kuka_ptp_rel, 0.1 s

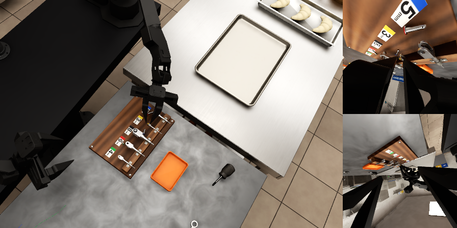R joints 29 -23 136 67 31 -83, 327 -214 130, 39 75 -53, -89 46 1, 66. L joints 42 27 82 35 36 -46, 459 21 53, 23 -66 -72, 92 39 -7, 12. Camera 610 -326 909, -11 43 -90, 86 49 13

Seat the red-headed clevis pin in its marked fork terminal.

R: PTP_REL {A1 0.03, A2 1.18, A3 -0.89, A4 -0.55, A5 0.82, A6 6.66}
R: GRIP(29.6)
L: PTP_REL {A1 -0.09, A2 -0.75, A3 1.32, A4 0.29, A5 0.00, A6 -0.52}
